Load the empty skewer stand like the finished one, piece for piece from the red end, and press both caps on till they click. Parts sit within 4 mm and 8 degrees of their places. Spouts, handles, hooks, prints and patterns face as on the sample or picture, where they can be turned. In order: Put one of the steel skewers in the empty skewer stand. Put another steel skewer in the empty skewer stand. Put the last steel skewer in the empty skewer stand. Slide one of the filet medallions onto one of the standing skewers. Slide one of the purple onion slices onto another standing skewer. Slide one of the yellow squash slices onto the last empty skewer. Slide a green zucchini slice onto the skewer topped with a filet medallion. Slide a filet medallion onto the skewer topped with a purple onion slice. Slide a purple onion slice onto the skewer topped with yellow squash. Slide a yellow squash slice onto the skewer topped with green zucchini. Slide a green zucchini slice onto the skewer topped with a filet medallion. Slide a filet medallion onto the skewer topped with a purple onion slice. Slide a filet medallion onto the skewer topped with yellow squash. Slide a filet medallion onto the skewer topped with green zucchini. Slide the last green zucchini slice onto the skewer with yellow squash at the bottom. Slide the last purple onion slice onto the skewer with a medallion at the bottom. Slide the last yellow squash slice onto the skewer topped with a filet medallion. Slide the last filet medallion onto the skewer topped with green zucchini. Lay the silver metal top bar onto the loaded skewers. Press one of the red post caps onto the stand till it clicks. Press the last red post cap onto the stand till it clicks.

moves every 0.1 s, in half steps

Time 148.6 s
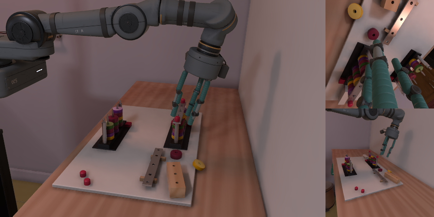C522 R518584450474597504455492411051e479518453

hold
hold
hold
R506508494500502496500e490458501
R510518491497506490500e486426501
R513522489497508486500
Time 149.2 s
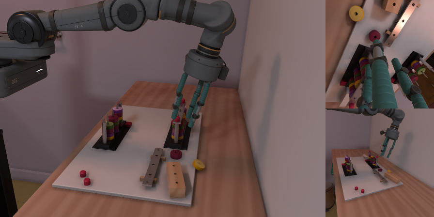C522 R519586449477597504453492412051e477510453

R521536483497510484500
R529550474495514482500
R530556470495516482500
R530554470495516482500
R528554470495516480500
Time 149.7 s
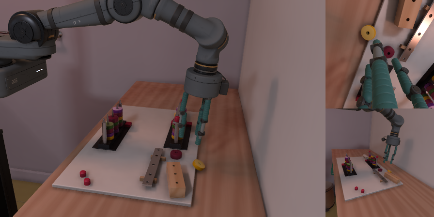C522 R525599443491600502442497418051e476507451

R527552472497514482500
R521538479497510488500
R513524485498506496500
R508510494
R502504498
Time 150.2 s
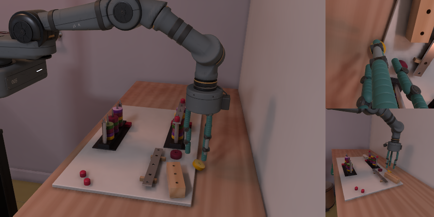C522 R529608438499600500435500424051e477511449

R500500500500500498500
hold
hold
R504514500
R506530498
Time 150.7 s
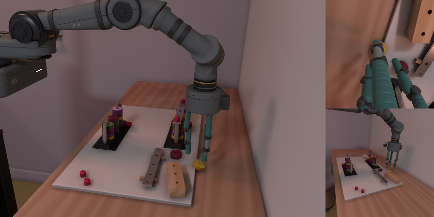C522 R529608438500600500435500424051e477512449

R504540498
R502540498
R500530498
R502516498
hold
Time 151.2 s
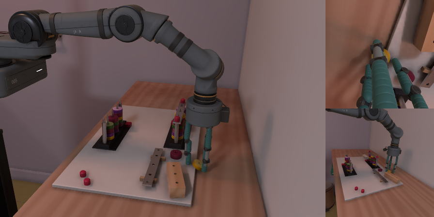C522 R530618438500600500435500424051e478519449

R500502500
R500500500500500500484
hold
hold
hold
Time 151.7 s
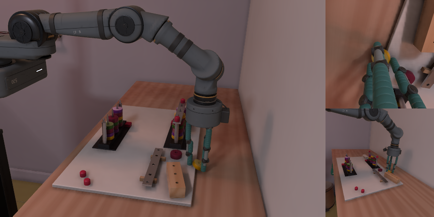C522 R530618437500600500435500424038e478519449

hold
hold
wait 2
R500498500
R498484500
R496466502500498500500
